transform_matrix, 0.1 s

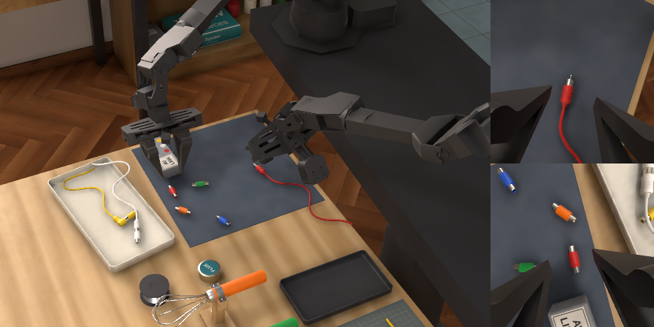R 531 -146 816, -2 34 -94, 100 7 0, 36. L 336 -129 811, 11 -48 -87, -96 -26 2, 36. Camera 855 951 1876, -30 -68 -67, -93 38 3
right matrix: -0.070 0.997 -0.021 0.531 0.936 0.073 0.344 -0.146 0.344 0.004 -0.939 0.816; gripper: 0.036
left matrix: 0.240 -0.964 0.114 0.336 -0.835 -0.265 -0.482 -0.129 0.495 0.020 -0.869 0.811; gripper: 0.036

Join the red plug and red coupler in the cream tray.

right matrix: -0.073 0.997 -0.023 0.531 0.935 0.076 0.347 -0.145 0.347 0.004 -0.938 0.815
left matrix: 0.241 -0.964 0.114 0.337 -0.835 -0.265 -0.482 -0.130 0.495 0.021 -0.869 0.806; gripper: 0.024
